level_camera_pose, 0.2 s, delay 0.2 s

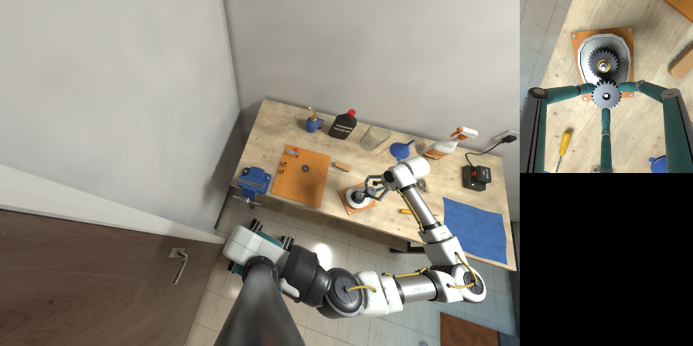R 560 976 281, 0 100 0, 31 0 95, 44, tips 0 -28 199, 25 14 199, -25 14 199. Base. Camera 1096, -1 93 36, 100 1 0
R640744320500600500531500595044t500500500i500500500m500500500 B500500500

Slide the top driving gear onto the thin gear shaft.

R640749320500600500533500594029t500515496i486489496m515487495
